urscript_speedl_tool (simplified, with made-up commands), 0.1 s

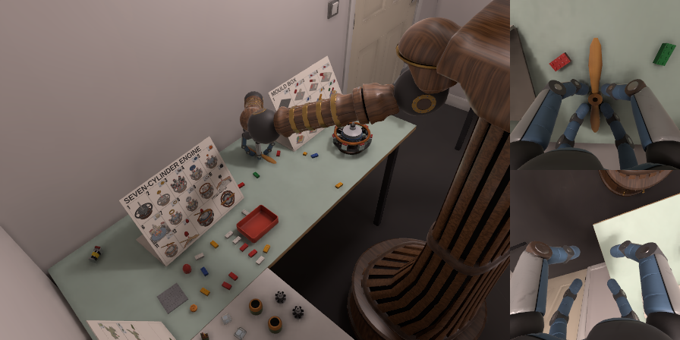R 652 1037 1501, 1 100 0, -95 0 32, 83, tips 0 -51 178, 52 0 179, 0 51 178, -52 0 179. L -81 1147 1301, -1 100 0, 5 0 -100, 40, tips 0 30 179, 30 0 179, 0 -30 179, -29 0 179. Base. Camera 1965, -6 70 72, 100 9 0

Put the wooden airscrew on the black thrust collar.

right: speedl(in_tool([0.000, 0.000, 0.000, 0.00, 0.00, 0.00]), a=5)
right: rq_move(147)
right: set_thumb([0.000, 0.000, 0.000])
right: set_index([0.000, 0.000, 0.000])
right: set_middle([0.000, 0.000, 0.000])
right: set_ring([0.000, 0.000, 0.000])
left: speedl(in_tool([0.000, 0.000, 0.000, 0.00, 0.00, 0.00]), a=5)
left: rq_move(210)
left: set_thumb([0.000, -0.062, 0.001])
left: set_index([-0.053, 0.000, -0.005])
left: set_middle([0.000, 0.050, -0.008])
left: set_ring([0.054, 0.000, -0.002])
set_base([0.000, 0.000, 0.00])
